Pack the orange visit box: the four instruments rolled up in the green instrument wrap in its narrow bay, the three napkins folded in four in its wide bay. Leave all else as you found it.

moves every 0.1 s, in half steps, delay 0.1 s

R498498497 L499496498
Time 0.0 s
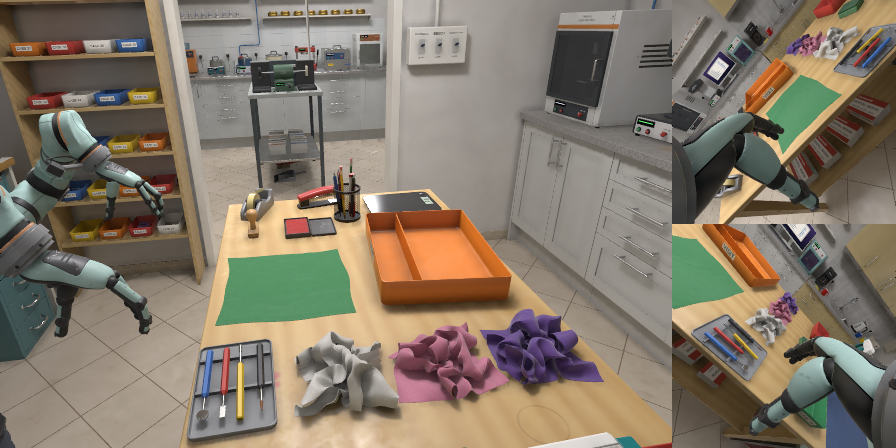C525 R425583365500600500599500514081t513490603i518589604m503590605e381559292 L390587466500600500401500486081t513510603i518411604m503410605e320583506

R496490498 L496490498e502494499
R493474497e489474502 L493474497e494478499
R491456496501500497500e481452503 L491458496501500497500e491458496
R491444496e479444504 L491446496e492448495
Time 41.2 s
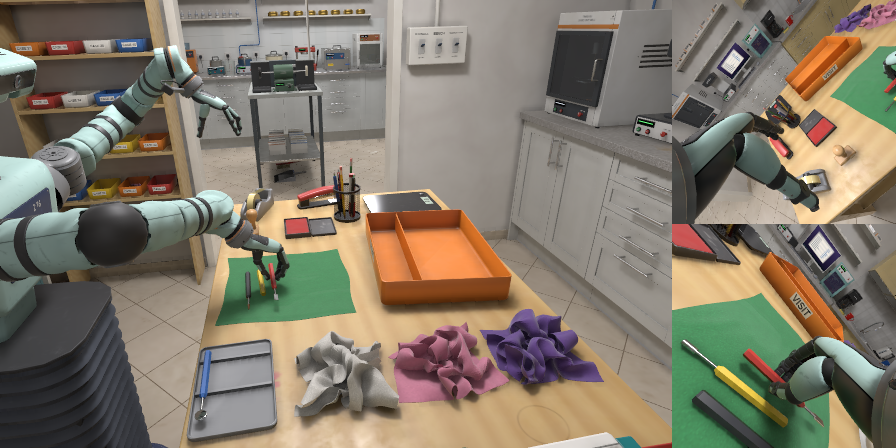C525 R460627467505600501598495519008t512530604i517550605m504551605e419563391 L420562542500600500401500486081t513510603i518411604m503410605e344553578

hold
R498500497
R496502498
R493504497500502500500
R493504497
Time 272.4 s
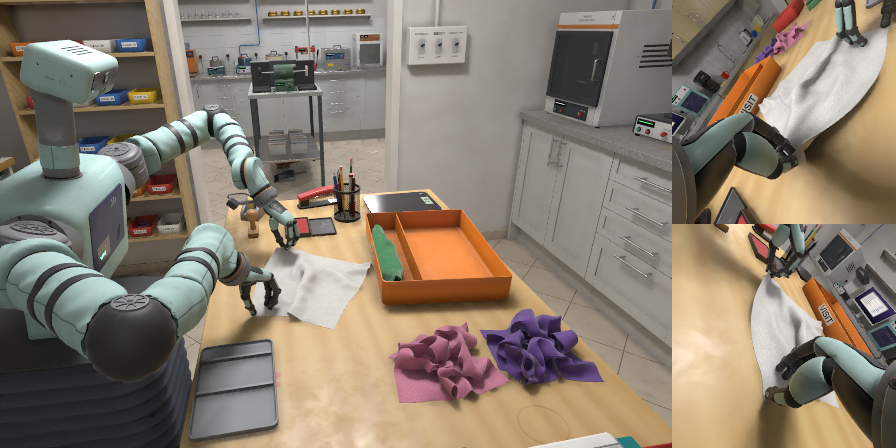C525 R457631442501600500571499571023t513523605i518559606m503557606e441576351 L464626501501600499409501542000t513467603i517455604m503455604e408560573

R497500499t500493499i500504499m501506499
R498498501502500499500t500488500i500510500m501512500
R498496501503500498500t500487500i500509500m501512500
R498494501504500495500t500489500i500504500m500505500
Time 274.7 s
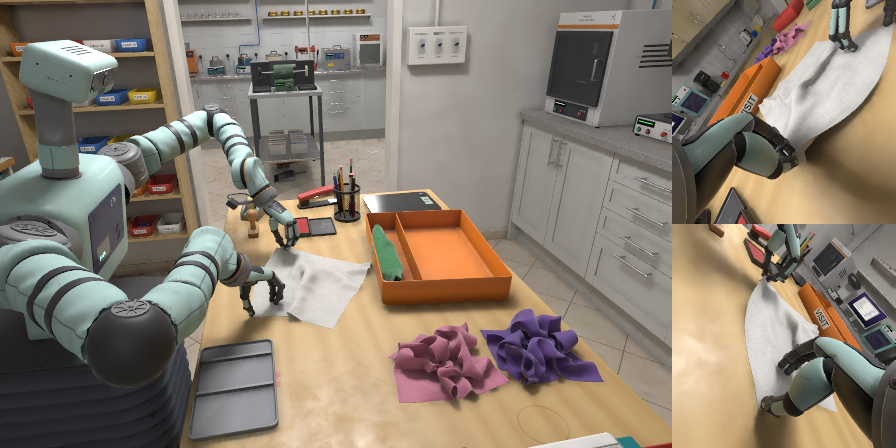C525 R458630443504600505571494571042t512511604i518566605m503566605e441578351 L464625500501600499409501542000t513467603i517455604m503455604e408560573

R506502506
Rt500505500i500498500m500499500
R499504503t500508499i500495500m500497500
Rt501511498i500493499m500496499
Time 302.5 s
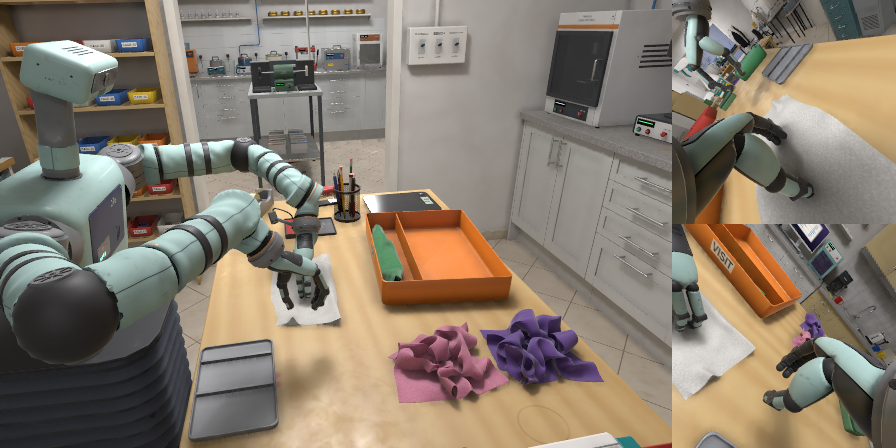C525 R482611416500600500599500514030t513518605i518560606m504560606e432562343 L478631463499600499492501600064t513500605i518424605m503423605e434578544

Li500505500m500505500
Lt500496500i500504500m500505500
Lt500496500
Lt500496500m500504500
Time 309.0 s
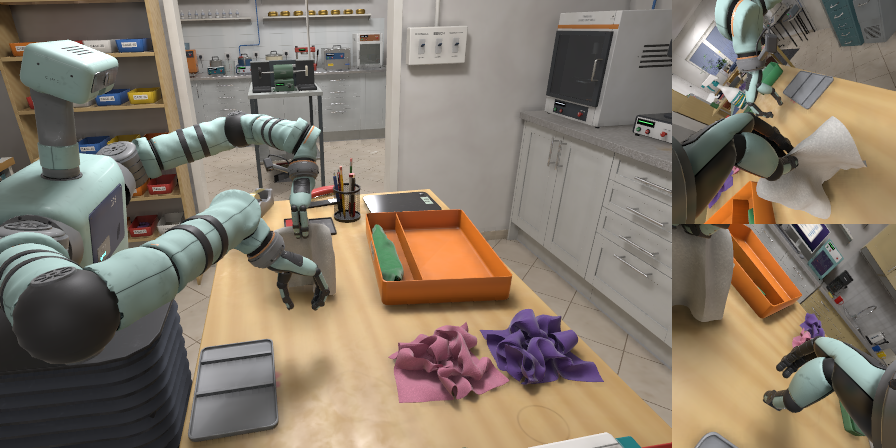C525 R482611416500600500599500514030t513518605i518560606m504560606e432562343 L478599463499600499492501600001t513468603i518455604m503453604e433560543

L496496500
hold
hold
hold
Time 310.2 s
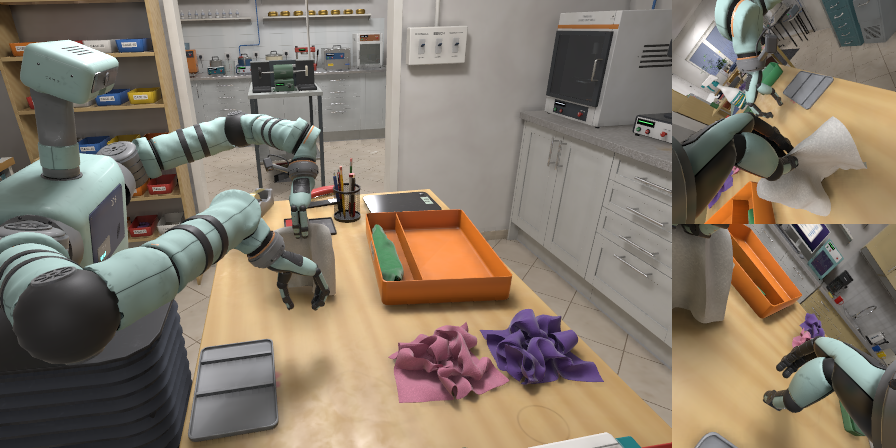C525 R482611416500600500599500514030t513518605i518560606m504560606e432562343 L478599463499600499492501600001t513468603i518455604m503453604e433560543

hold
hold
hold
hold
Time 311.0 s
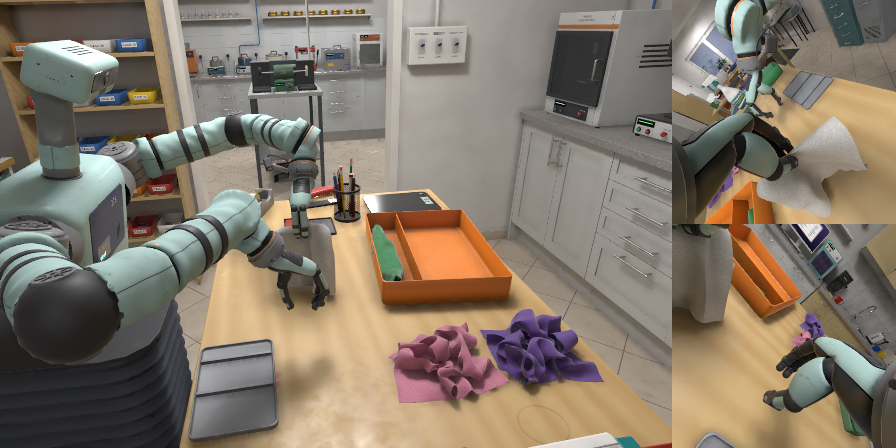C525 R482611416500600500599500514030t513518605i518560606m504560606e432562343 L478599463499600499492501600001t513468603i518455604m503453604e433560543

hold
R498496501 L496496505499494498500
R500496500 L495494508499486498500
R502494499 L493492512499480498500
R502494499 L493490514497474499500
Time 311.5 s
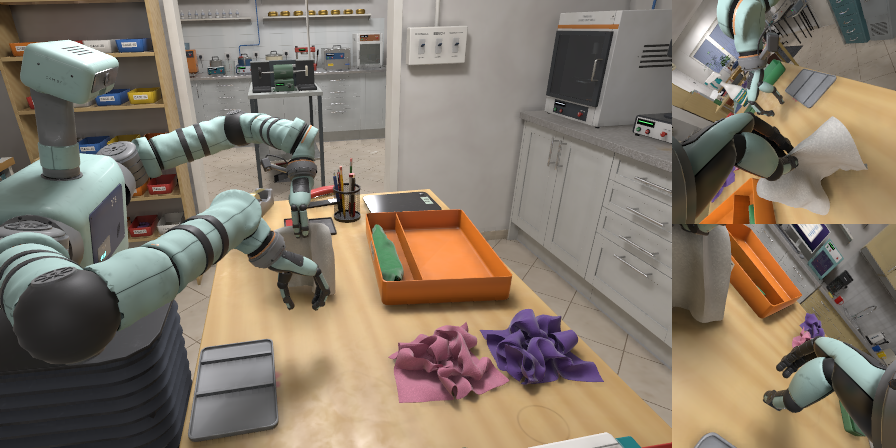C525 R482611416500600500599500514030t513518605i518560606m504560606e432562343 L478599463500600499488501599001t513468603i518455604m503453604e432559545

R502494499 L492490517497472499500
R503496498 L490492518497472499500
R503496498 L490490518499472498500
R503494498 L490490518499472498500
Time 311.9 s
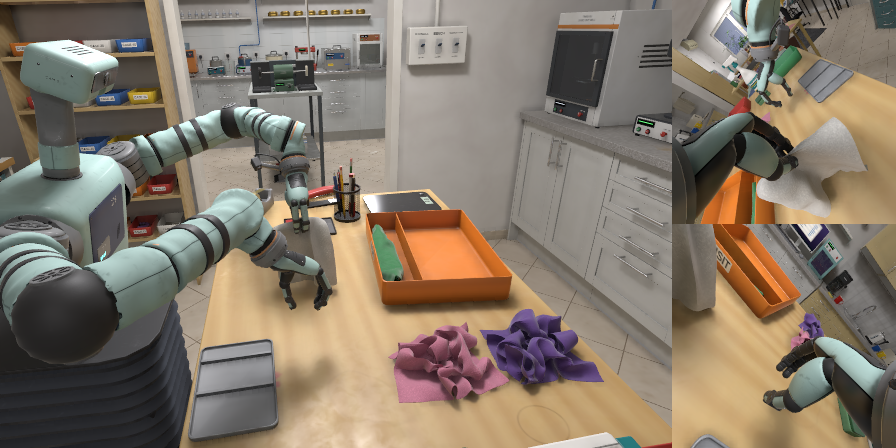C525 R483610416500600500599500514030t513518605i518560606m504560606e432562342 L477597466501600497469503595001t513468603i518455604m503453604e428555550

R502494496499502498500 L490492518497472499500
R502494496 L491492520497472499500e480472513
R502496499 L492492521499472498500
R503496498 L490494521499472498500
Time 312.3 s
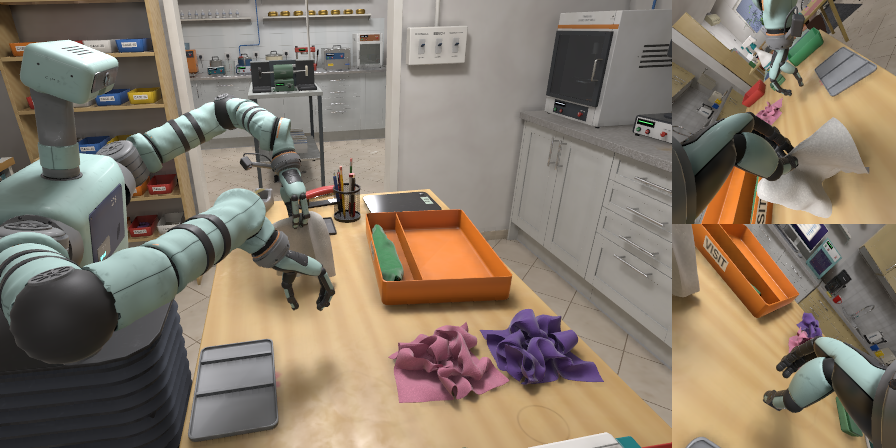C525 R485610415500600500599500514030t513518605i518560606m504560606e431562342 L475596470503600496447505585001t513468603i518455604m503453604e423549554

R503494498 L490494521499472498500
R503494498 L491494523499470498500
R502496496 L492494524498472497500
R502496496 L492494524498472497500
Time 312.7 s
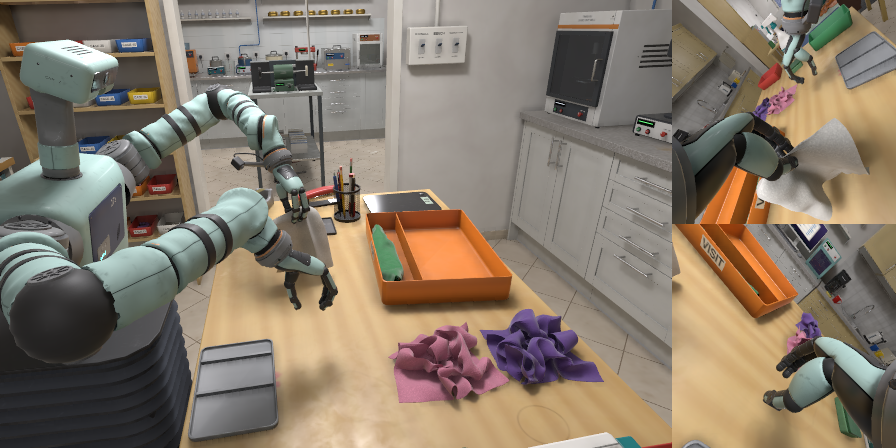C525 R486610414500600500599500514030t513518605i518560606m504560606e431562342 L474595475505600495430507571001t513468603i518455604m503453604e418544557

R503494498 L490496525498472497500
R503494498 L490496525500472496500
R502496496 L490496525500472496500
R502496496 L489496528498472494500
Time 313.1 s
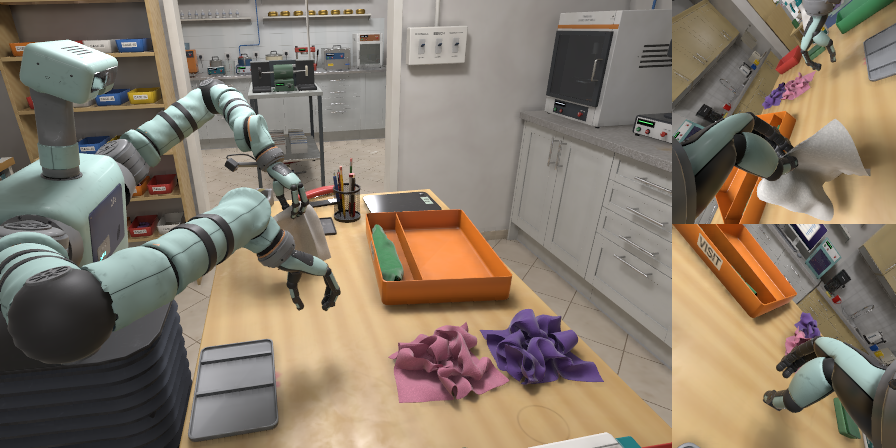C525 R487609413500600500599500514030t513518605i518560606m504560606e431562342 L472595480509600495417510554001t513468603i518455604m503453604e414541560

R502494496 L488496529498472494500
R503494498 L489496531500472496500
R503496498 L489496531500472496500
R502496496 L490496533500472496500
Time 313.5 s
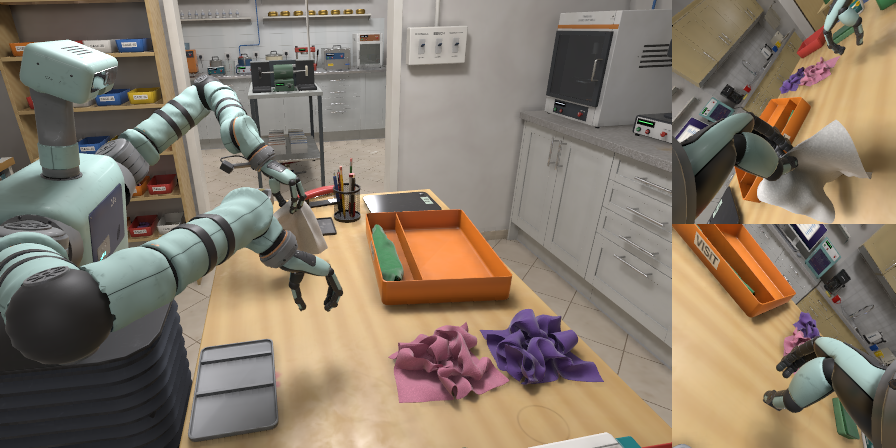C525 R488609412500600500599500514030t513518605i518560606m504560606e431562342 L471595487514599496407514535001t513468603i518455604m503453604e410539562

R504494495 L490498533498472497500
R504494495 L488496534497472495500
R502496496 L487496535500472496500
R502496496 L489498535500472496500
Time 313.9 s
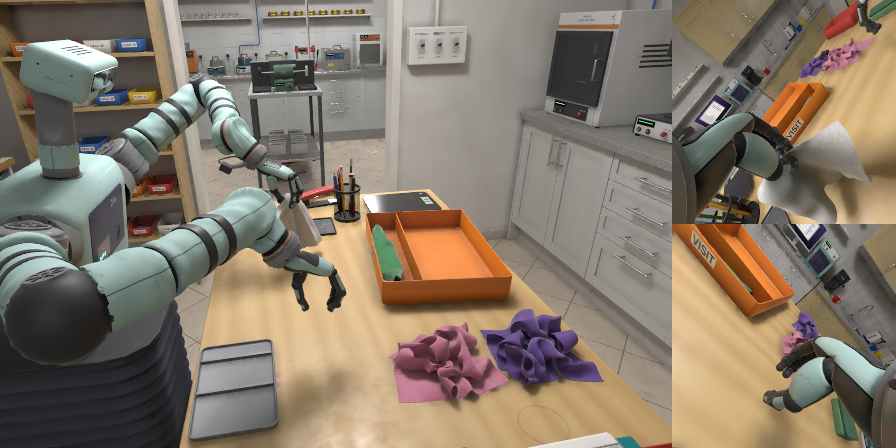C525 R489608411500600500599500514030t513518605i518560606m504560606e431562342 L469595494518598498403518514001t513468603i518455604m503453604e407538565

L492498529500476496500
R501496497 L493498519501484497500
L495496510
L498496504500498500500
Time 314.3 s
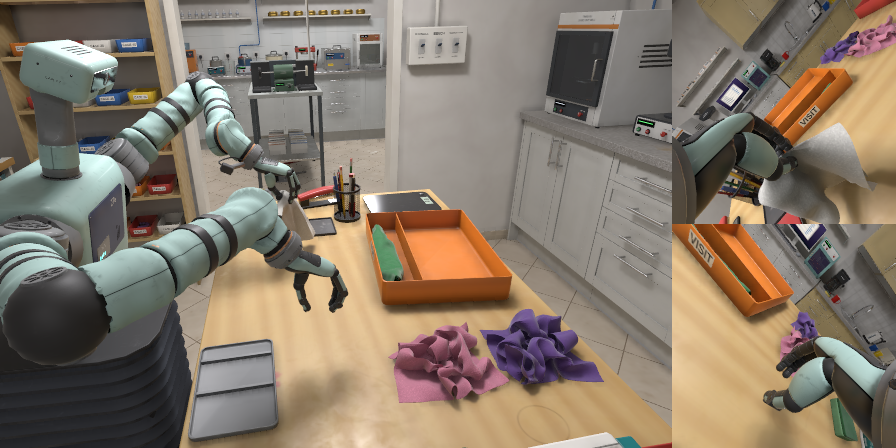C525 R490608411500600500599500514030t513518605i518560606m504560606e430562341 L467595500521598500402521497001t513468603i518455604m503453604e405537565

hold
hold
hold
hold
B506500500
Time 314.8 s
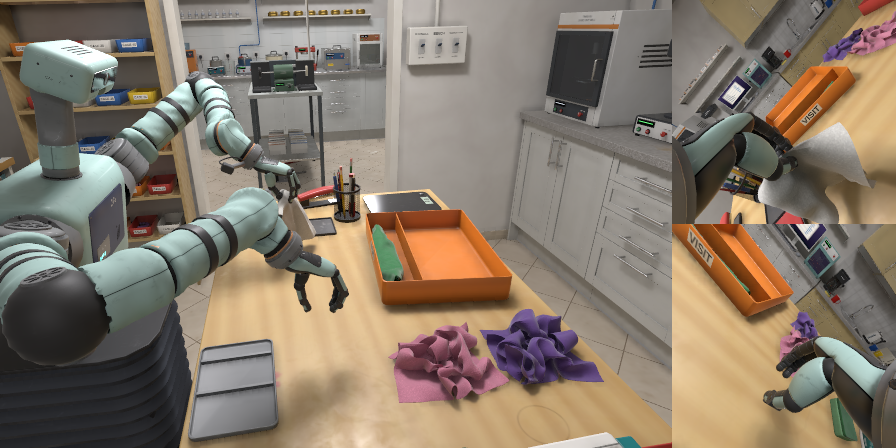C525 R490608410500600500599500514030t513518605i518560606m504560606e430562341 L467594501521598501402521496001t513468603i518455604m503453604e404537566

B517500500
B527500500
R509504504499500503500 B528500500
B519500500
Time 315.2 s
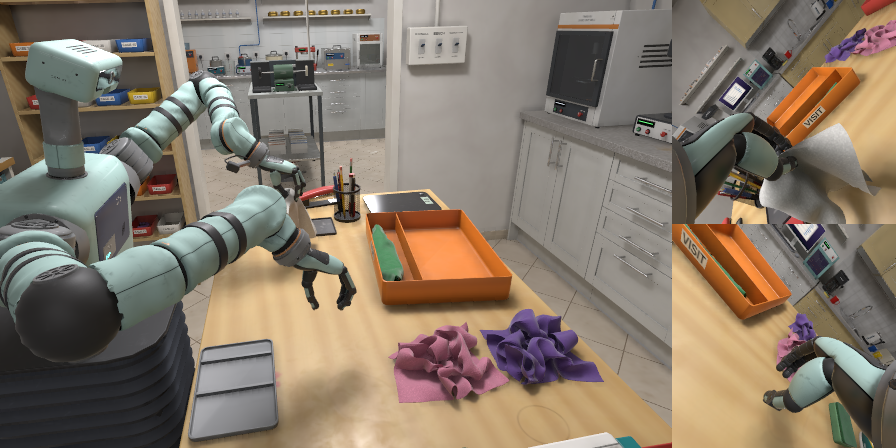C525 R496608411501600500599499514030t513518605i518560606m504560606e437562343 L473594501521598501402521496001t513468603i518455604m503453604e411537566

hold
L475486497
hold
R496496500
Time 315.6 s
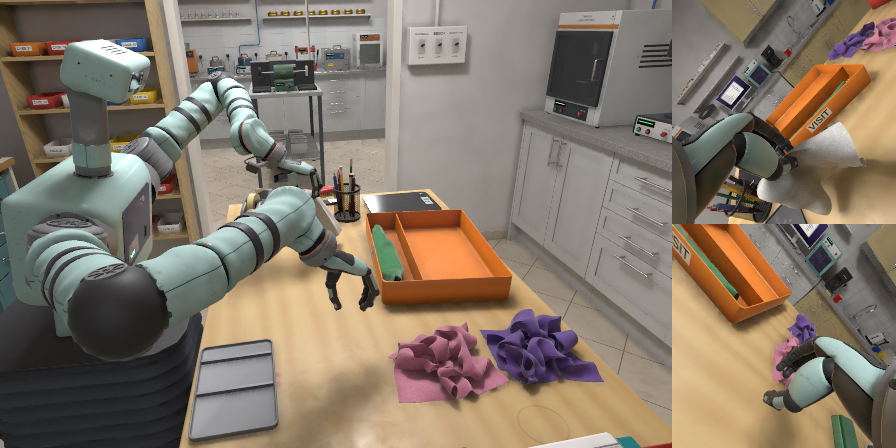C525 R502608412500600500599500514030t513518605i518560606m504560606e441561343 L479595502521598500402521496001t513468603i518455604m503453604e415536567

hold
hold
hold
hold
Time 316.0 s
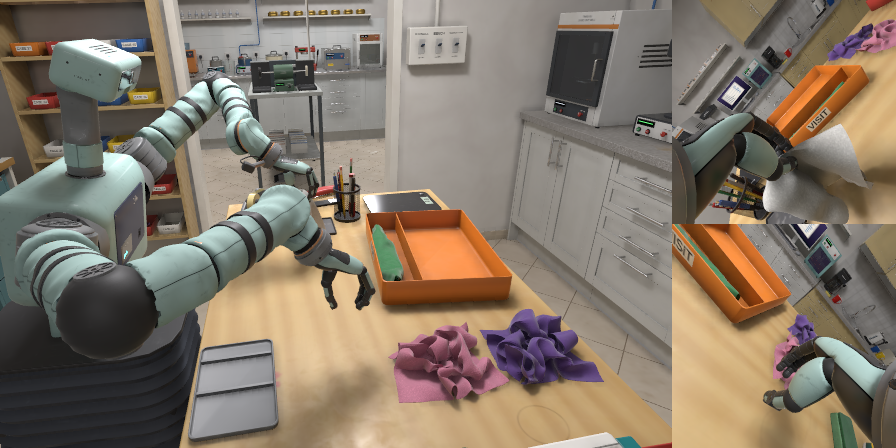C525 R502608412500600500599500514030t513518605i518560606m504560606e442562343 L479595502521598501402521496001t513468603i518455604m503453604e416537567

hold
hold
hold
hold
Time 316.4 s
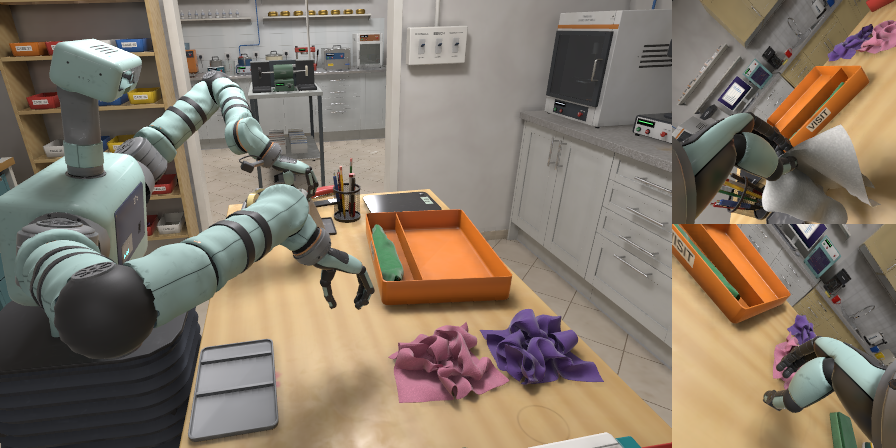C525 R501608412500600500599500514030t513518605i518560606m504560606e442562343 L478594502521598501402521496001t513468603i518455604m503453604e416537567

R500496500 L500496500
Re503508501 Le498510501
R496494500 L496494500
Re507522500 Le499522506
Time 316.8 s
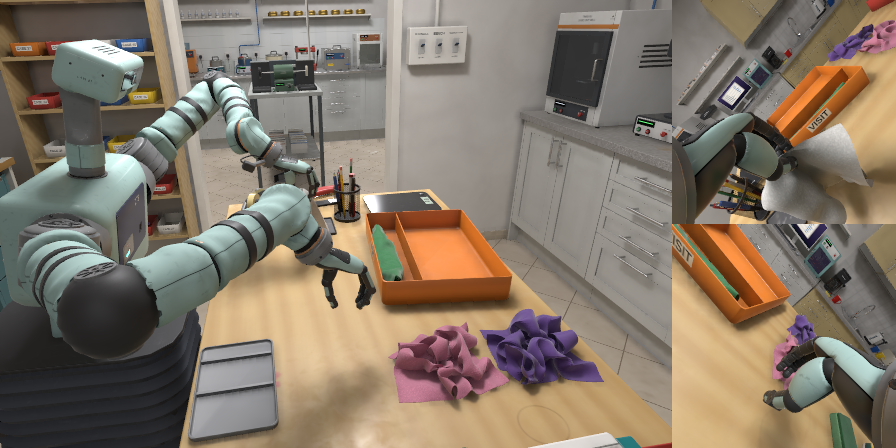C525 R502608412500600500599500514030t513518605i518560606m504560606e442562343 L479594502521598500402521496001t513468603i518455604m503453604e415537567

Re507524500 L498492501e499524506
Re507528500 Le499532506
R498492501e507528500 Le498532504
Re510534501 Le500536504
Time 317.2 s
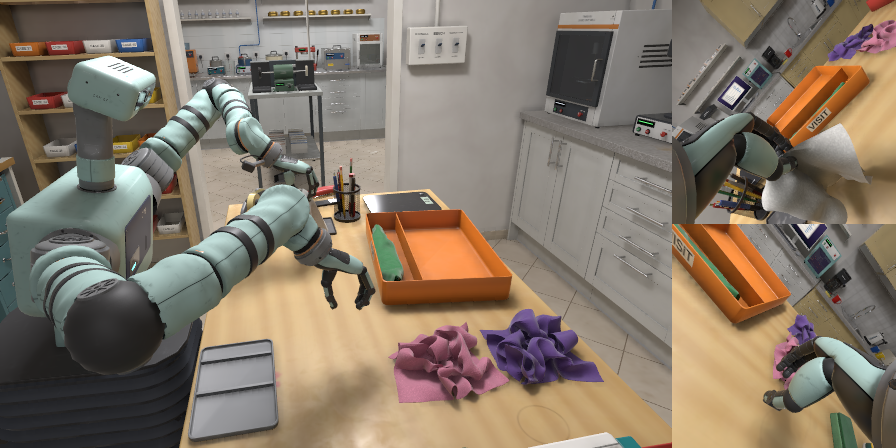C525 R502608412500600500599500514030t513518605i518560606m504560606e443567343 L479594502521598500402521496001t513468603i518455604m503453604e415542568

Re510532501 Le502534503
Re511530502 Le502534503
Re511532502 Le504536502
Re512534504 L497498499e506536501
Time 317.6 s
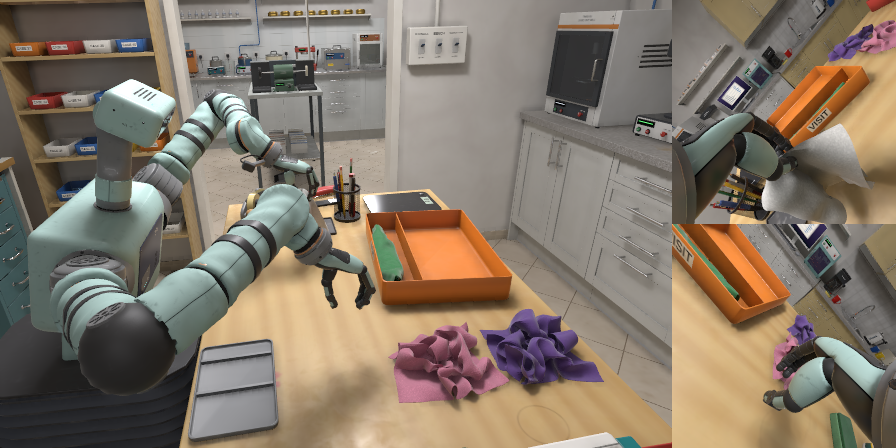C525 R502608412500600500599500514030t513518605i518560606m504560606e444574343 L479594502521598500402521496001t513468603i518455604m503453604e414550569

R498498501e512530504 Le507530500
Re511524502 Le507524500
Re509516504 L497496499e507518500
R497500499 L497500502e507514500
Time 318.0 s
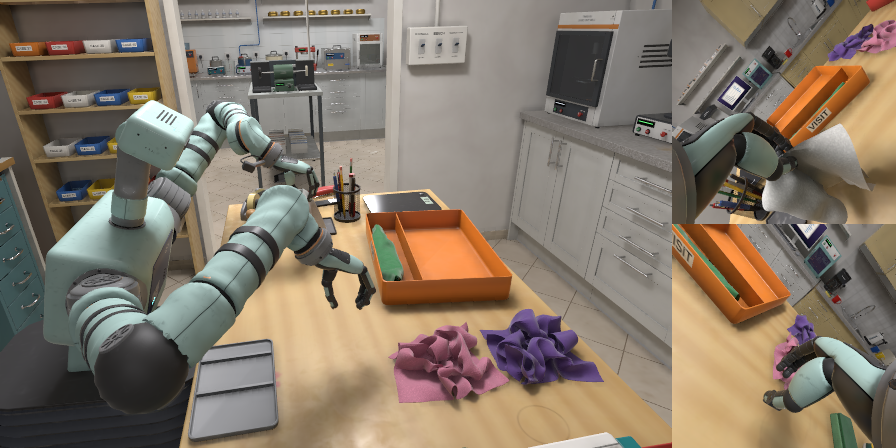C525 R502608412500600500599500514030t513518605i518560606m504560606e446580343 L479594502521598500402521496001t513468603i518455604m503453604e415557570

hold
L498498501
hold
hold
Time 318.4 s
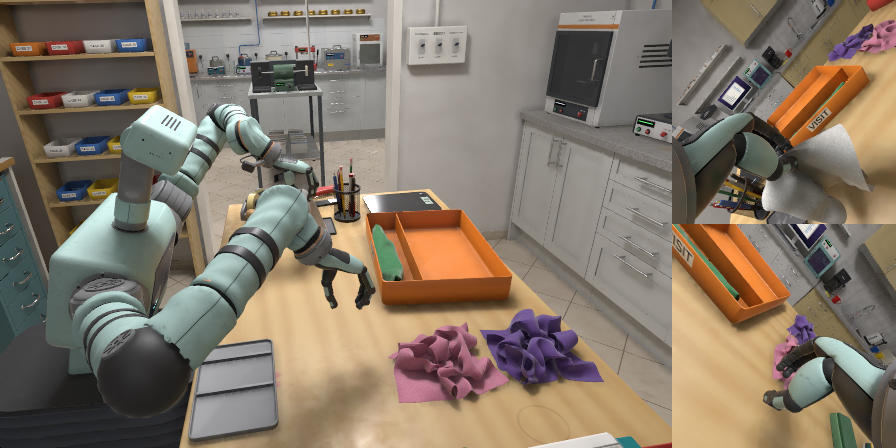C525 R502608412500600500599500514030t513518605i518560606m504560606e447581343 L479594502521598501402521496001t513468603i518455604m503453604e415558570

R498498501
hold
hold
L497498499
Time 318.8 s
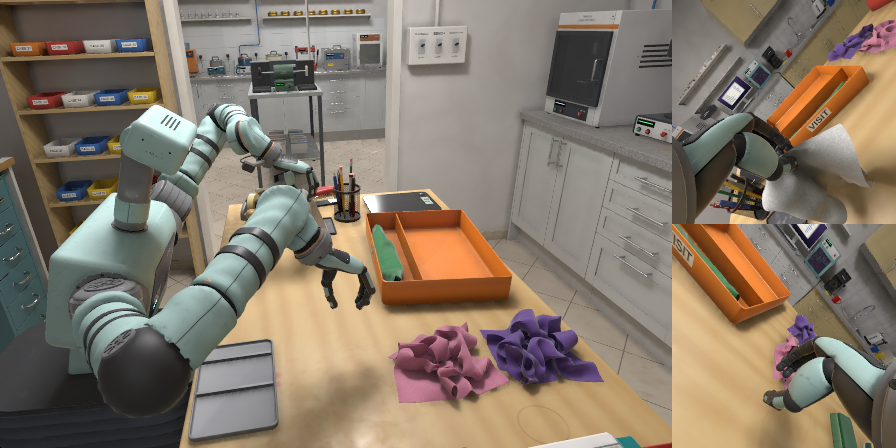C525 R502608412500600500599500514030t513518605i518560606m504560606e447581343 L479594502521598501402521496001t513468603i518455604m503453604e415558570

hold
L500500500
L504508502
L511516502
L518524503
L522528505
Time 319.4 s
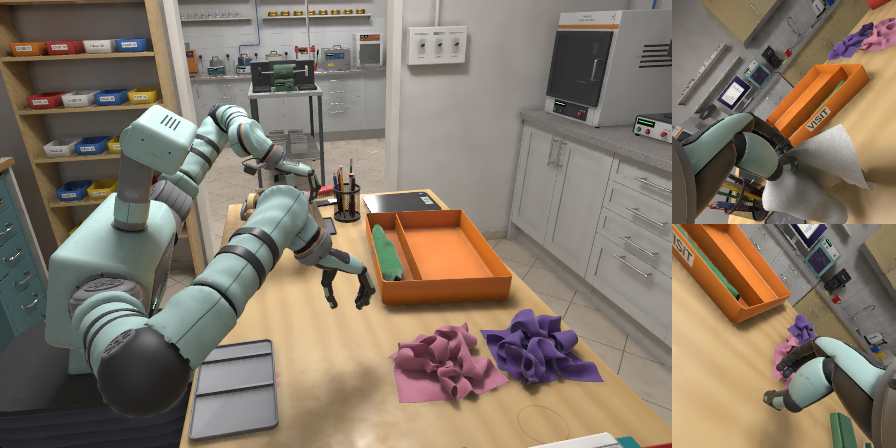C525 R502608412500600500599500514030t513518605i518560606m504560606e447581343 L480596502521598501402521496001t513468603i518455604m503453604e416559570

L524526504
L525524503
L527522504
L528518506
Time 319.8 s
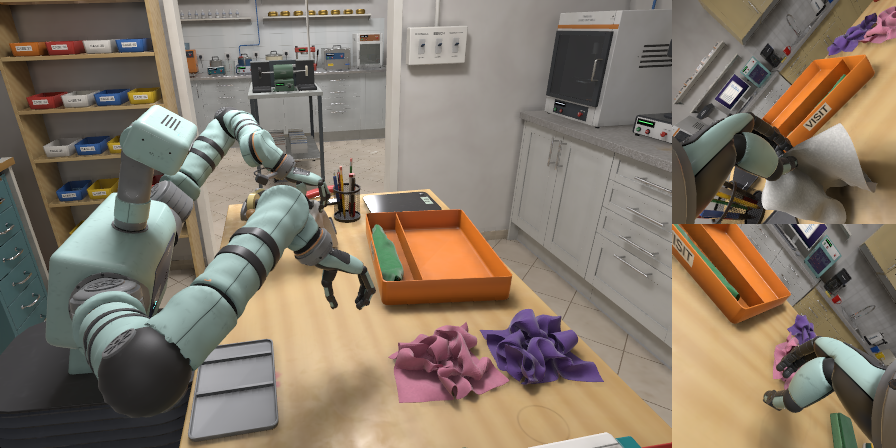C525 R502608412500600500599500514030t513518605i518560606m504560606e447581343 L486603503521598501402521496001t513468603i518455604m503453604e420562570

L529516505
L529514505
L531514504
L534512505
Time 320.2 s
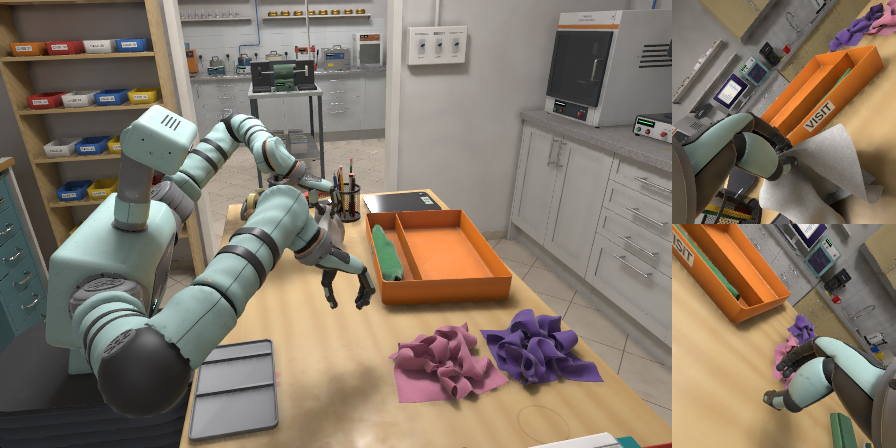C525 R502608412500600500599500514030t513518605i518560606m504560606e447581343 L492607504520598501402520496001t513468603i518455604m503453604e424564569

L534512505
L537508505
L537506505
L535504503
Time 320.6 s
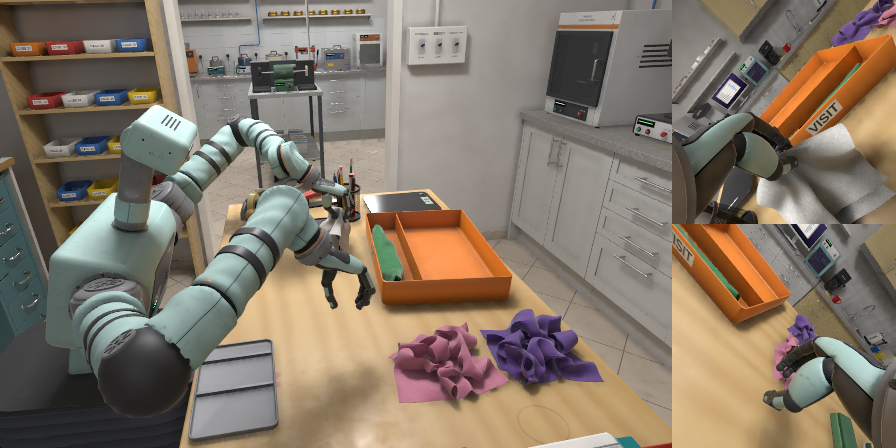C525 R502608412500600500599500514030t513518605i518560606m504560606e447581343 L501610505520598501402520496001t513468603i518455604m503453604e429567568

L535500503
L535498503501500497500
L534498505
L534496505501500497500e517504486
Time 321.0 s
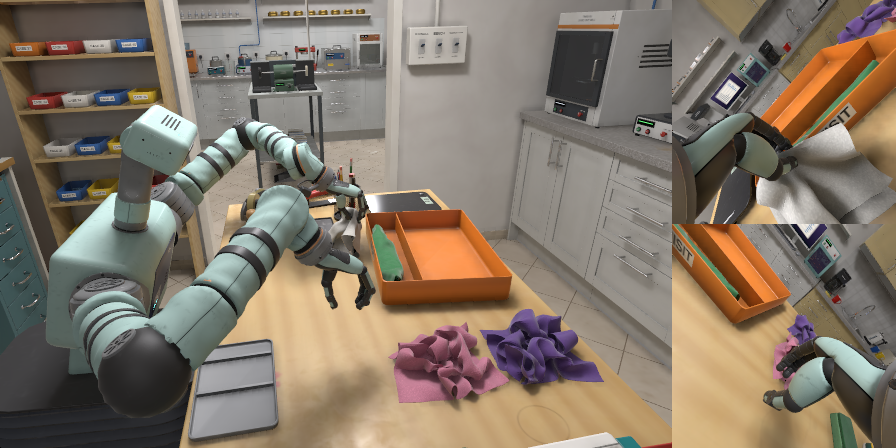C525 R502608412500600500599500514030t513518605i518560606m504560606e447581343 L510611506521598501402521496001t513468603i518455604m503453604e433569566

L537496505500500496500e520504483
L535496503
L535498503
L533498503501500497500
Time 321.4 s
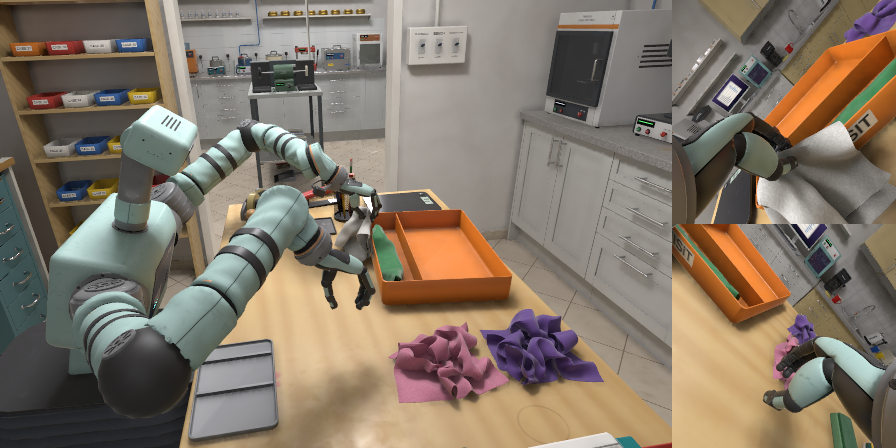C525 R502608412500600500599500514030t513518605i518560606m504560606e447581343 L518611507522597501403522496001t513468603i518455604m503453604e436570563

L525498503
L515496502500500496500
L506496501
hold
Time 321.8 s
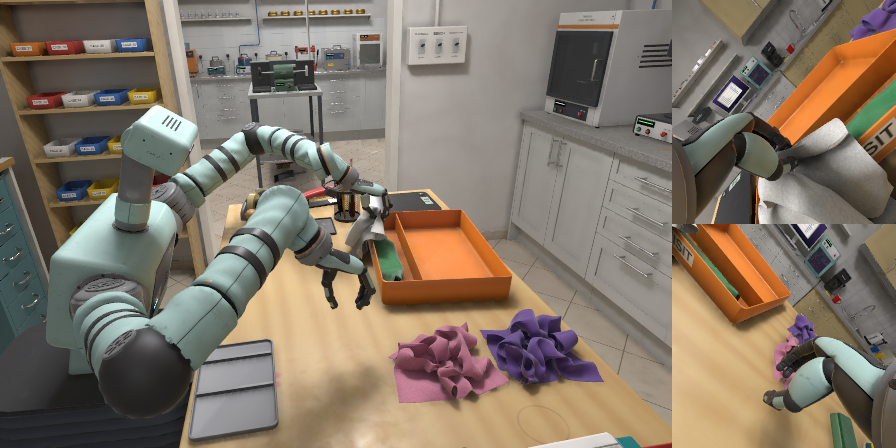C525 R502608412500600500599500514030t513518605i518560606m504560606e447581343 L524611507524597501403524497001t513468603i518455605m503453604e439571561

L498498501500500500500
hold
hold
hold
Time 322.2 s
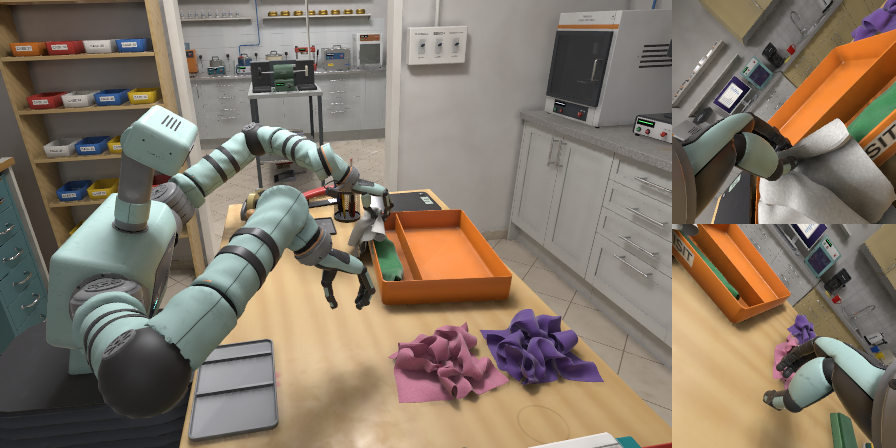C525 R502608412500600500599500514030t513518605i518560606m504560606e447581343 L525611507524597501403524497001t513468603i518455605m503453604e439571561

L504496502
L513496501
L521498503501500497500
L528498503500500496500
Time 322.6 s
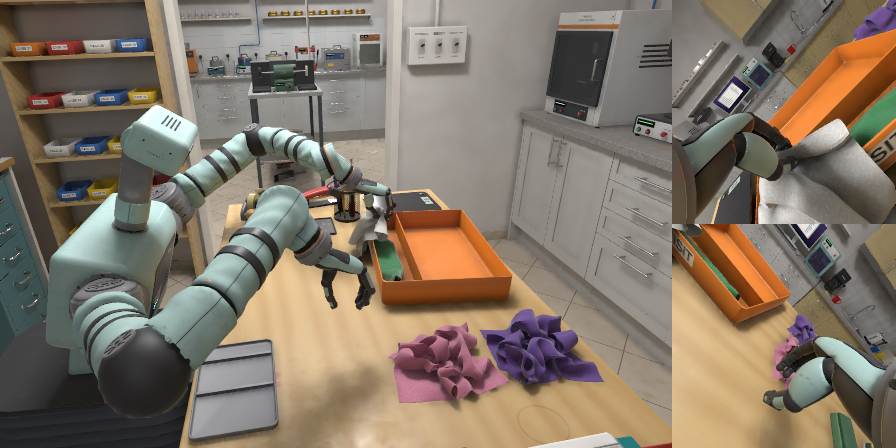C525 R502608412500600500599500514030t513518605i518560606m504560606e447581343 L527611507524597501403524497001t513468603i518455605m503453604e440572560

L530498502500500496500
L531498504500498496500
L531498504501500494500
L528498503501500494500
